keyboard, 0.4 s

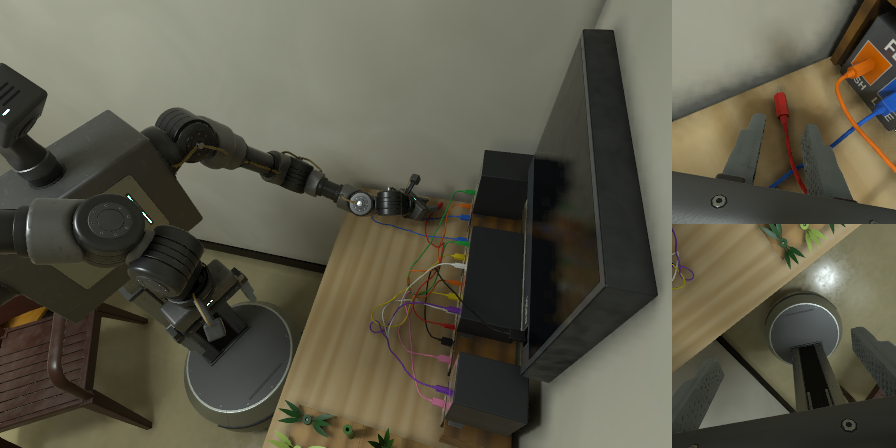R -279 617 259, 0 100 0, -66 0 -75, 110. L 174 1031 800, 65 64 41, 54 0 -84, 32. Base. Camera 1084, -11 80 59, 99 13 0

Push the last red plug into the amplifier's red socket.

L> d27 f27 w17
